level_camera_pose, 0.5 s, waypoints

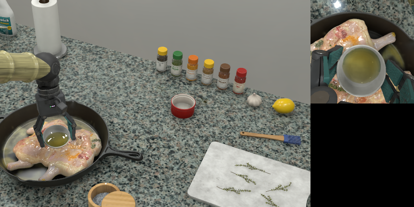R -266 1022 1055, 10 96 -26, -93 -1 -37, 83. Camera 2041, 2 64 77, 100 -4 0
R434755514510596474407499463083

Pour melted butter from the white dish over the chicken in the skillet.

R433757514506598484407500463074
